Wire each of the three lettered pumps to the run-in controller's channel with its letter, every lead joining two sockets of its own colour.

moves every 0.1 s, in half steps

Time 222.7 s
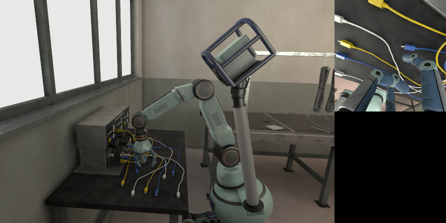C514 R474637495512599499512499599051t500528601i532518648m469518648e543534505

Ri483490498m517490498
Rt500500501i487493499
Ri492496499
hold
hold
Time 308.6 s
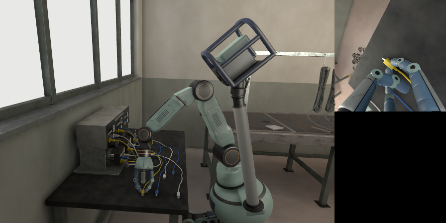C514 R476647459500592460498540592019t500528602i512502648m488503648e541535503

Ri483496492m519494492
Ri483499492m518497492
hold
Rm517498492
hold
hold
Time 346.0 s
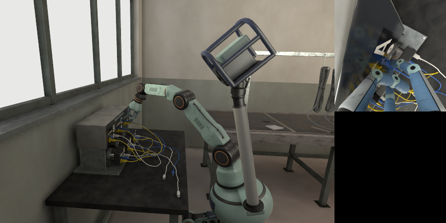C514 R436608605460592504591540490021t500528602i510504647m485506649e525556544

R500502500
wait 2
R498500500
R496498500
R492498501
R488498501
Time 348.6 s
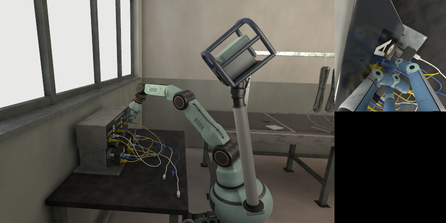C514 R435608605460592504591540490019t500528602i510501646m486504649e525556544

R494500500
hold
hold
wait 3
R494500498
R492500499
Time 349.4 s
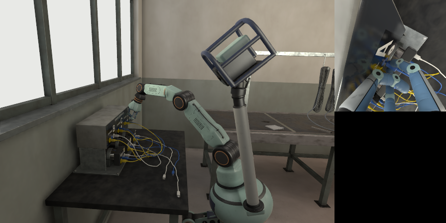C514 R435608605460592504591540490020t500528602i510503647m486507649e525557545

R490500499
R490500501
hold
R496502498
R498504498
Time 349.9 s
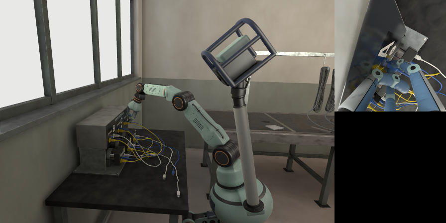C514 R434607605460592504591540491021t500528602i510505647m486508650e524558545

R500504498
R500504500
hold
hold
hold
Ri509505500m491507498
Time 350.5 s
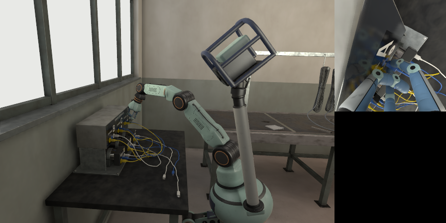C514 R434608605460592504591540490020t500528602i510504647m486507649e524557545

Ri511506499m491509499
R498502498m491509498
Ri507505500m490507498
Ri500500501m493501497
Ri497499501m495496498
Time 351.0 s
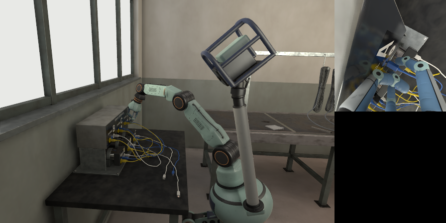C514 R434608605460592504591540490034t500528602i520510646m480515644e524557545

Ri496498501m498491502
Ri497498500m505485501
Rm505484501
Rm505483501
Rm504489501
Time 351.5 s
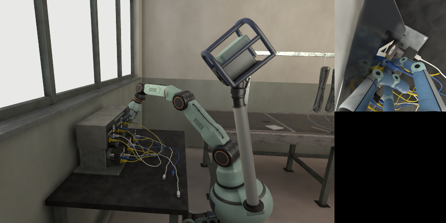C514 R434608605460592504591540491026t500528602i517507647m484499646e524557545

Rm501503502
Ri500501500m499511500
R508502501500498506500m497519499
R516504501501496514500m496518498
R524506500501496518500m496518497
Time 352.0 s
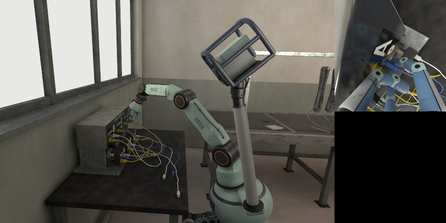C514 R436608605455589504589545492028t500528602i516508647m485512646e527553543

R524508500503496520500m496503500
R520510503503496518500i500501500m498495502
R514508501501498512500m499492503
hold
Rm501497501
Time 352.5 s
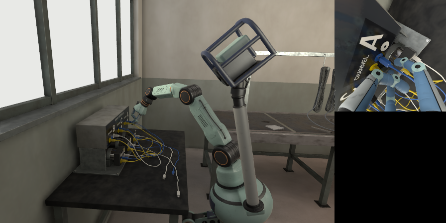C514 R440610605444583504583556495030t500528602i516509647m482512647e533547539

R500502500m501498500
hold
Ri494497500m506496500
Ri487493497m513492497
hold
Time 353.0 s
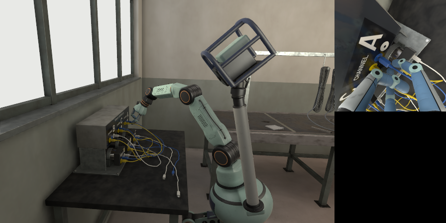C514 R440610605444583504583556495018t500528602i509505646m490506646e533547539

hold
Ri491495496m510495496
Ri487494494m515493494
Ri483492492m518492491
Ri480492489m520491489
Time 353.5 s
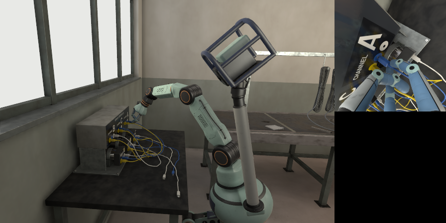C514 R440610605445583504583556494014t500528602i509502647m493503647e533547539

Ri477493486m523491485
Ri475495484m523493484
hold
hold
hold
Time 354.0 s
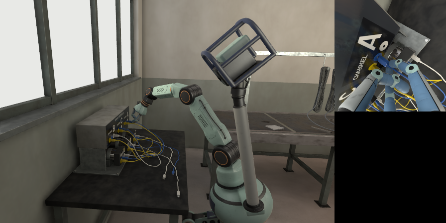C514 R440610605445583504583555494013t500528602i508501646m493502646e533547539

R492500499
R490500497
R486500495
R480500495i494501497m506500497
R476500496i491501495m508499496
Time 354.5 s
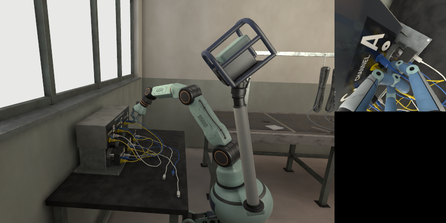C514 R439610605445583504583555494013t500528602i506506646m498506644e533547539

R474498498i494498495
R472500498i495495497m502490498
R472500498i495492497m500482497
R476498498500500500500i495491497m501478496
R480498497500500498500i491484494m504476495
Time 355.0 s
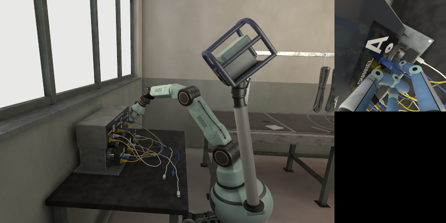C514 R437610605446584504584554494022t500528602i509513648m499513645e531549540

R484500497499498490500i491483493m506475493
R488500497499498484500m508474491
R488502499501500484500m508474489
R490500499501500488500i489487492m507475487
Rm505476487
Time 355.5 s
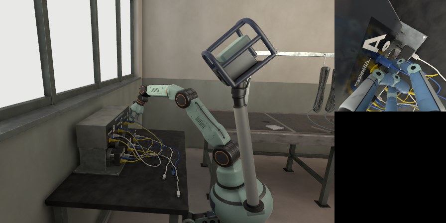C514 R438611604458591503591542494015t500528602i511505648m500506644e528553543

Rm503478489
Rm501479489
Rm501479491
Rm500479492
Rm500479494
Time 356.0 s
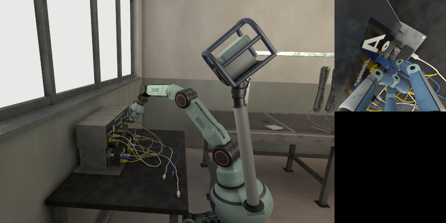C514 R438611604458591503591542494013t500528602i509504646m497504642e527553543

Rm500479496
R482498499500500504500m500478497
R478498499501500508500
R472498498501500514500
R466496498501500520500
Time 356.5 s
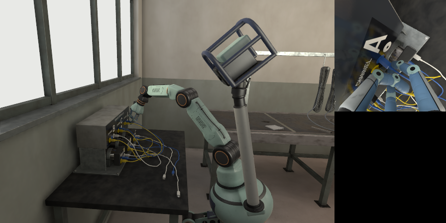C514 R437611604453588503588547494014t500528602i507507646m496506647e528552542

R466492500503498520500i493488494m501495496
R466494500503500518500i493486493m499490495
R470496500501500512500m497483494
R480498499501500508500m503477491
R488500497m509474489
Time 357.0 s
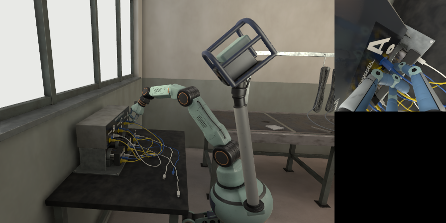C514 R436610605446584504584555494021t500528602i505512646m494512644e530550541

R494502496m509474490
R496500496
R494498498
R492496499
hold
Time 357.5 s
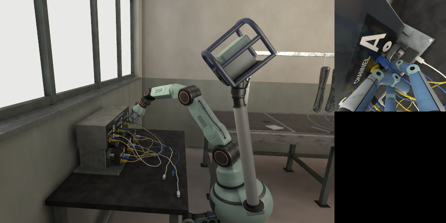C514 R437612604445583504583555494012t500528602i507504646m495504644e532548540

hold
Ri496493496m499501501
Ri511506499m489507500
Rm489506499
Ri512503499m488503499
Ri514501498m486504500
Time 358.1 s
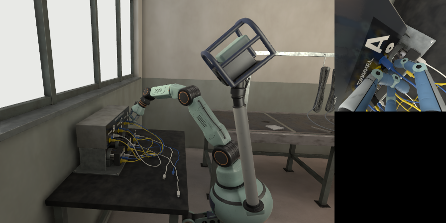C514 R436611604444583504583556495026t500528602i516510644m488510642e531548540

Ri507501500m493501502
Ri500500502m497500504
Ri495500503
Ri494499502
Rm498500502
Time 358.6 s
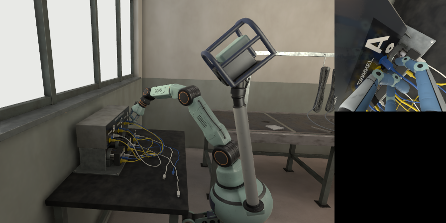C514 R436611604444583504583556495029t500528602i519510646m486510645e531548540

hold
hold
R502494498
R506486498
R514476495500498500500
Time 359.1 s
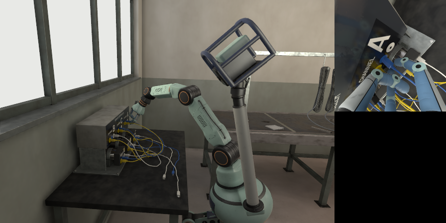C514 R437609604444583504583556495027t500528602i517510646m486510646e532548539

R523468486500496500500
R532470470500492498500
R539478453500486498500
R546490433500478498500
R549500417500472496500
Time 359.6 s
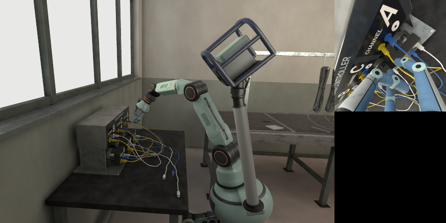C514 R447603591445583496583555506028t500528602i517510646m484510646e539540531

R550506407500470496500
R550510409500470496500
R552510406500470494500
R552508406502470494500
R552508404502468496500
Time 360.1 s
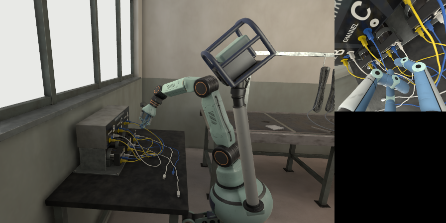C514 R461605566450585483580552529029t500528602i517510646m484510646e550532517

R552510404500468496500
R552512404500468496500
R550514407500470496500
R550520407502470496500
R548524409502468496500
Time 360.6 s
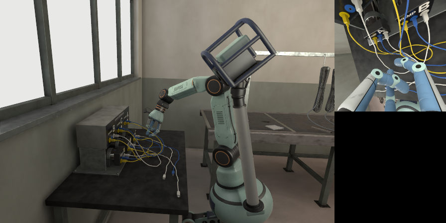C514 R475610539459587472570550552029t500528602i517510646m484510646e563528505

R548526409502468496500
R548528409502470496500
R548530407502470496500
R548530409500470496500
R548528409500470496500
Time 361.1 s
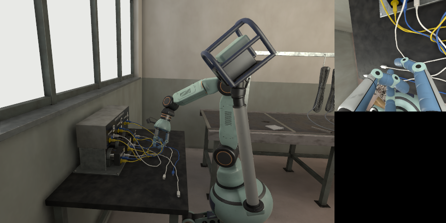C514 R489618514471588463554547570028t500528602i517510646m484510646e575526499

R548528407502468498500
R546528407502468498500
R548528407502470498500
R548528409502470498500
R548528407502470498500
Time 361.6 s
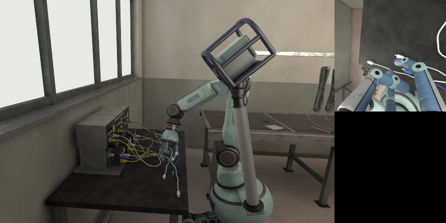C514 R502625489484590460532544584029t500528602i517510646m484510646e587526502

R548530407502470498500
R548530407502470498500
R545530413502472498500
R539532423502474498500
R528534442500478500500
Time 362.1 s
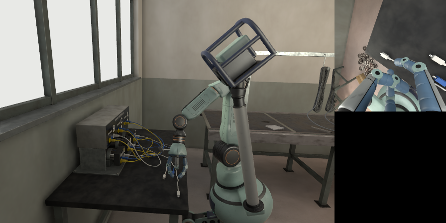C514 R514634467496591460510540591029t500528602i517510646m484510646e586526514

R518534461500482500500
R509526481500488500500
R502516494500494500500
R500508500
hold
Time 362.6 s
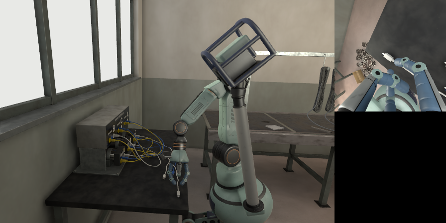C514 R516639463499592460502540592028t500528602i517510646m484510646e579526514

hold
hold
hold
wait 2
R499508492500498498500
R499518484
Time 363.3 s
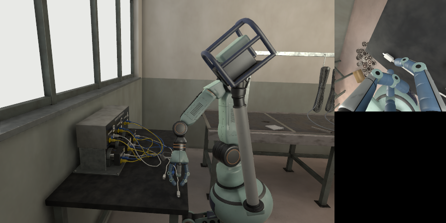C514 R516640462500592460502540591029t500528602i517510646m484510646e578526513

R498526476
R498528474498498500500
R499524482
R499518490
R500512496
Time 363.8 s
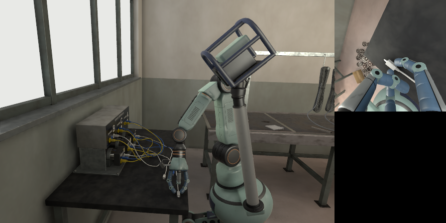C514 R516646457500591459501541591029t500528602i517510646m484510646e570527511

R500508498
R500504498
hold
hold
hold
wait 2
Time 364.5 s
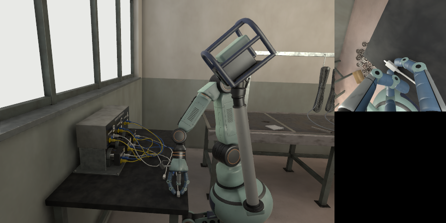C514 R516647457500591459501541591028t500528602i517510646m484510646e569527511

Ri492495500m508495500
Ri487493498m513492498
Rm514492497
Ri485493495m516491494
Ri480493491m519492491
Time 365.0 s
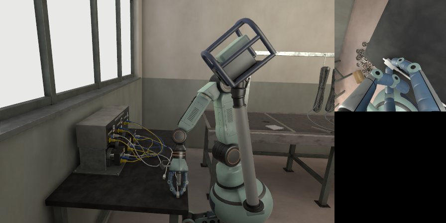C514 R516647457500591459501541591019t500528602i513503648m489502648e569527511

Rm518495492
Ri481497491
Rm518499492
hold
hold
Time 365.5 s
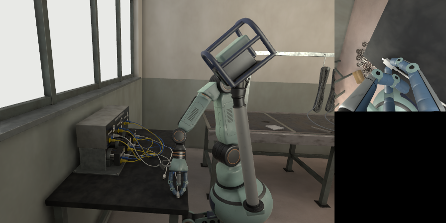C514 R516647457500591459501541591019t500528602i512501648m488501648e569527511

R500494502
R498486502500502500500
R492468506500506500500
R487452515500508500500
R480436525500514500500
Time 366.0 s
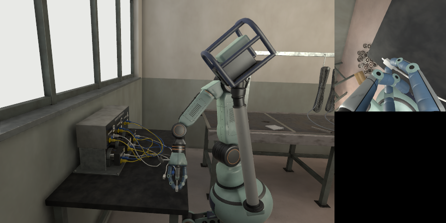C514 R514639459498591459506541591019t500528602i512501648m488501648e575526513

R472424534500518500500
R465420544500522500500
R459424553500524500500
R456428559500526500500
R454432563500526500500
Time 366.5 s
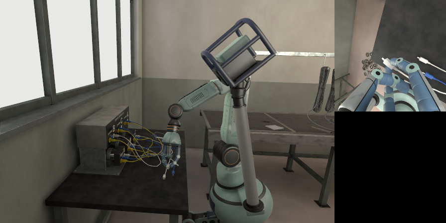C514 R503618473489591460525542587019t500528602i512501648m488501648e588526512

R454440571500526500500
R457452577500524500500
R459466585500524500500
R462478593502526500500
R464486598502526502500
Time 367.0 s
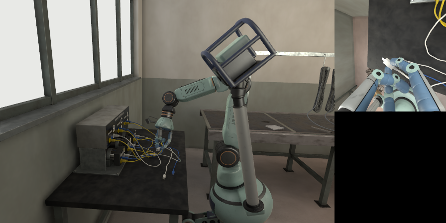C514 R492608496480591463545542579019t500528602i512501648m488501648e587526503

R466490600502526502500
R466494600500526500500
R466494600500526500500
R466492602502526500500
R466490602502526500500
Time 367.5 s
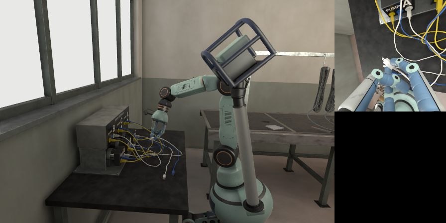C514 R483605523471590469563543565019t500528602i512501648m488501648e575526499

R466492600502524502500
R466492600502524502500
R466492600502526500500
R464492600500526500500
R464494598500526502500
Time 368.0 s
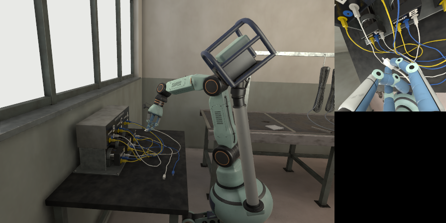C514 R473602551465590476576543549019t500528602i512501648m488501648e560528507

R464494598502526502500
R462496599502526502500
R460498599500526500500
R460498599500526500500
R460498597502526502500
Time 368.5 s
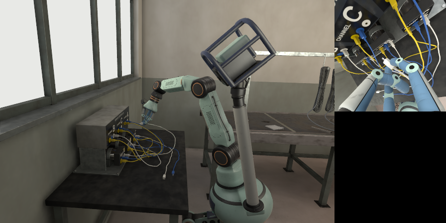C514 R463601578460590485585543529019t500528602i512501648m488501648e548534521

R460498595502526502500
R460500597500526502500
R460500597500526502500
R460500593502526502500
R459506583502524502500
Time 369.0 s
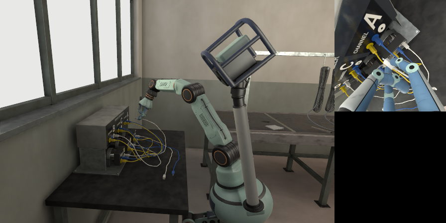C514 R452601604457590495590543509019t500528602i512501648m488501648e537544539

R460516565502522502500
R461524543500518502500
R461526523500514502500
R469520510
R474512504502504500500
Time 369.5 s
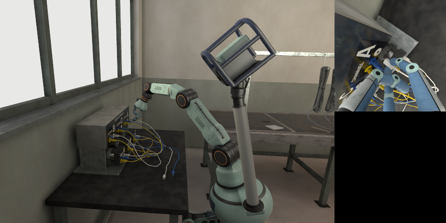C514 R443607612456590501590544498019t500528602i512501648m488501648e530554548

R482506501
R490502501
R496500500500500502500
hold
hold
hold
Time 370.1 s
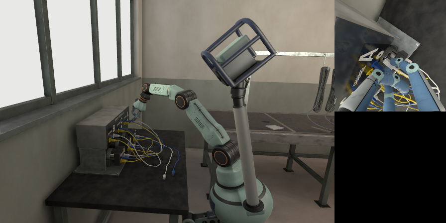C514 R441608613456590502590544497019t500528602i512501648m488501648e528556548

hold
R494500500500500496500
R490500503500498494500
R486504503
R486502501500500498500
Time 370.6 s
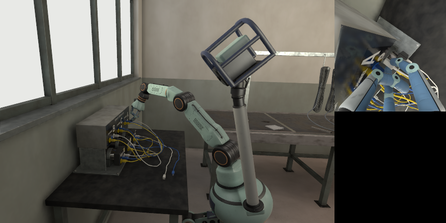C514 R439608613458591501591542498019t500528602i512501648m488501648e526559550

R486500499500500498500
R486498499
R486498501
R484498501
R488500501
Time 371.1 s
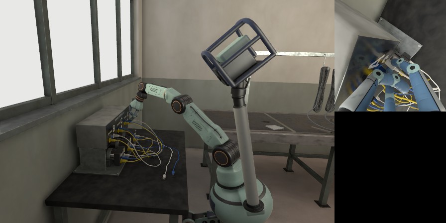C514 R436607613459591501591541498020t500528602i512505648m488505649e523564553

R494504500
R500506500
R502504500
R502502500
hold
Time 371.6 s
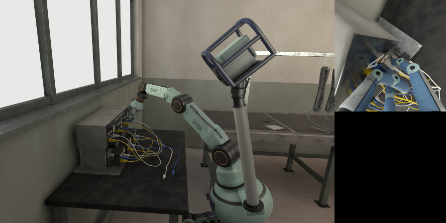C514 R436608613459591501591541498019t500528602i512504648m488504649e524563552

hold
hold
Ri502502499m498502499
Ri510506500m490506500
Ri511507499m489507499
Ri512507500m488507500
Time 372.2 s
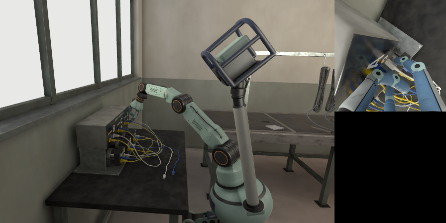C514 R436608613459591501591541498032t500528602i520509648m480508648e524563552

Ri501502500m499502500
Ri496499500m504500500
Ri494498500m510497500
Rm506498500
Ri497500499m502499499
